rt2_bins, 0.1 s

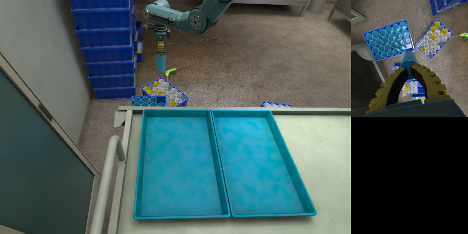R 170 -258 658, 0 0 -100, 0 -100 0, 8. Base. Camera 169 764 1299, -7 -65 -76, -100 5 5

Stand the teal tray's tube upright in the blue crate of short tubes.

0 128 128 123 128 128 128 226 128 128 128
